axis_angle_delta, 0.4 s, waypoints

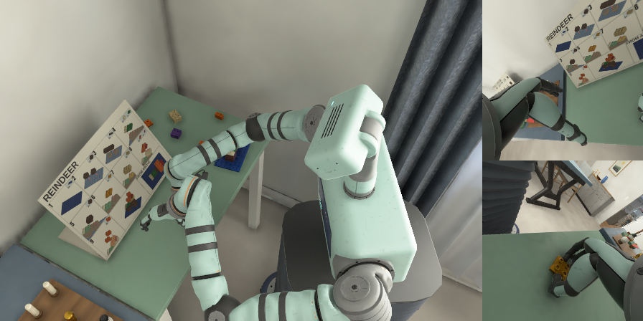R 470 -186 -2, -7 -3 -100, 0 100 -3, 16, tips 14 18 91, 15 58 91, 6 37 56. L 517 -55 229, 0 0 -100, -100 0 0, 81, tips 13 10 103, 18 -89 104, 3 -89 105. Base. Camera 335 513 1303, -3 -58 -81, -100 5 0

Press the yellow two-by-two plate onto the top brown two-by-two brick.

right position: -0.5 -1.0 2.4; rotation: -0.15 0.17 -0.97 0.5; gripper: 0.1; thumb: 0.1 0.6 -0.2; index: 0.1 -0.6 -0.2; middle: 0.0 0.0 -0.2
left position: 0.0 0.0 0.0
base: 0.0 0.0 0.0
